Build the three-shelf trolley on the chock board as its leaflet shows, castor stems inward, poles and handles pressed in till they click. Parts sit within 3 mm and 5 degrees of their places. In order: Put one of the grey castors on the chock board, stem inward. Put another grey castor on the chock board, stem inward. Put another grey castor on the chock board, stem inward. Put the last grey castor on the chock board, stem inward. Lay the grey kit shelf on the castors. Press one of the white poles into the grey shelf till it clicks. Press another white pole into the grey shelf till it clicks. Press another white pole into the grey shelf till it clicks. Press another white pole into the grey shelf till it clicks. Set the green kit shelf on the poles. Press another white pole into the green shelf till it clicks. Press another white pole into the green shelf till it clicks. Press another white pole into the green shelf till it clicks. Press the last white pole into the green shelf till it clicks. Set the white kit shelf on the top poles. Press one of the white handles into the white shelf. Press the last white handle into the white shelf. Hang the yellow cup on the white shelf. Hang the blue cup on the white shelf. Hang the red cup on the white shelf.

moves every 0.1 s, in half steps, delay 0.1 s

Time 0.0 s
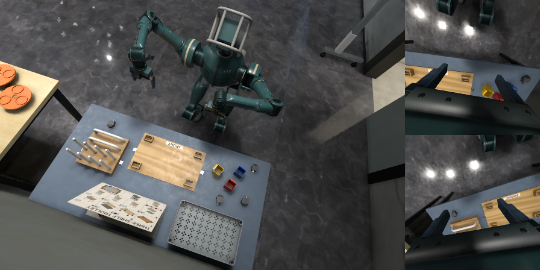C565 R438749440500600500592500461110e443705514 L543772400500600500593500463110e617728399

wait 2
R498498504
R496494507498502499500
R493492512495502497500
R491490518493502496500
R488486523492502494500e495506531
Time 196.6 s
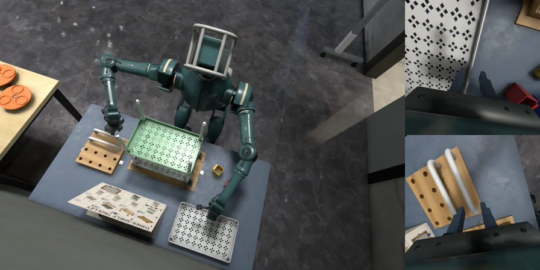C565 R394800384478598502547509588036e392732455 L545817272500600500529500596041e578740334

L497554496
L500552500500498500500
L500542500
L500524500
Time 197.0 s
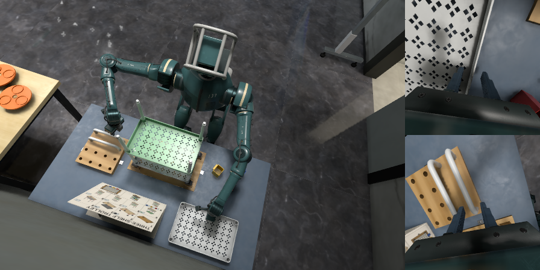C565 R394800384478598502547509588036e392732455 L545827271500600500529500596041e573748336

L500510500
hold
hold
L500500500500500500460
hold
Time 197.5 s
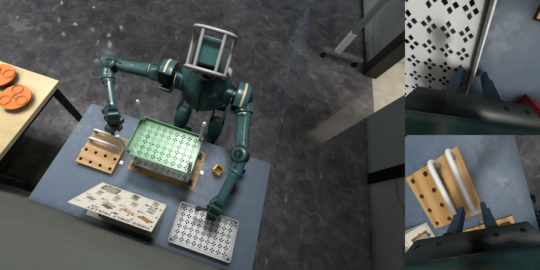C565 R394800384478598502547509588036e392732455 L545829271500600500528500596041e573749336

hold
hold
hold
hold
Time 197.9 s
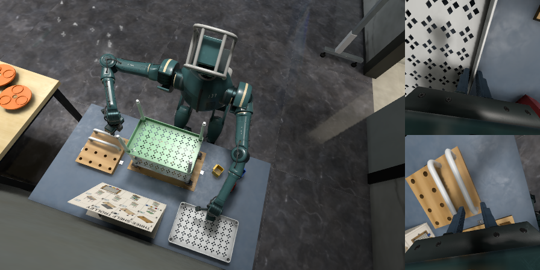C565 R394800384478598502547509588036e392732455 L545829271500600500528500596008e573749336

hold
hold
L500486500
L500472500
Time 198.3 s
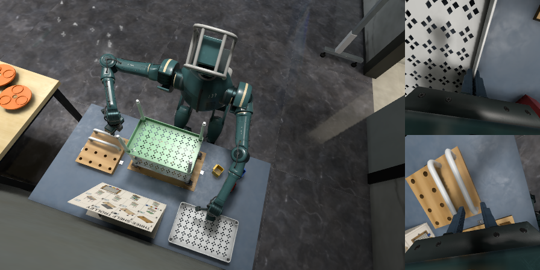C565 R394800384478598502547509588036e392732455 L545829271500600500529500596004e573748336

L499458497
L499458497
L501480498
L500504500
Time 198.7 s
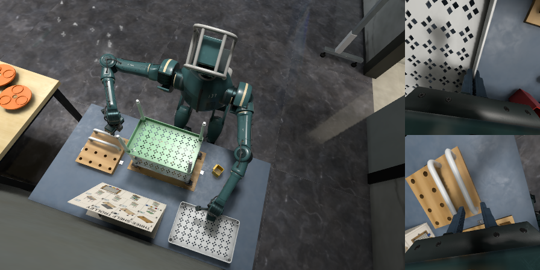C565 R394800384478598502547509588036e392732455 L545822271500600500528500596004e576743335

L498512499
hold
hold
L501498498497500501500
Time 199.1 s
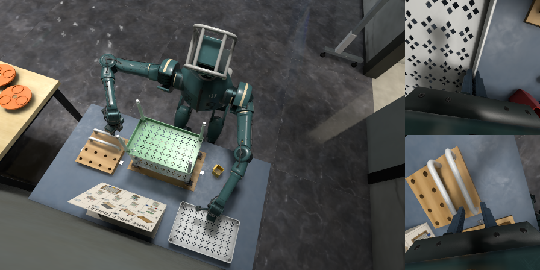C565 R394800384478598502547509588036e392732455 L545823271500600501528499596004e575745335

hold
hold
L498498499
hold
L498498499
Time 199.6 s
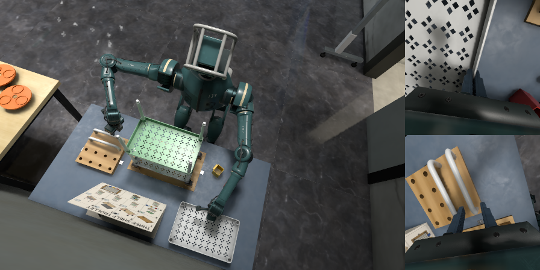C565 R394800384478598502547509588036e392732455 L545823271500600500528500596004e576744335

L496498498
hold
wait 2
L501498498
R500494500 L501492498
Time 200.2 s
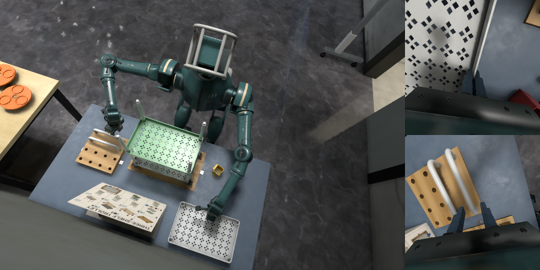C565 R394800384478598502547509588036e392732455 L544823271500600500528500596004e575744335

R500482500e500482500 L501480498e500478500
R500468500e500464500 L501466498e497464501
R500456500e500452500 L498454499e497454501
R500448500e500452500 L500448500e503448499
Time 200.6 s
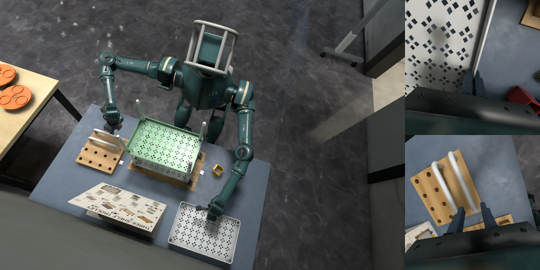C565 R394794384478598502547508588036e392725455 L544816271500600500528500596004e575738335

R500442500e501452503 L500442500e507444499
R502448501e501454503 L501444498e505448498
R502452501e500454500 L498450499e503452499
R500456500e500454500 L498454499e500454500
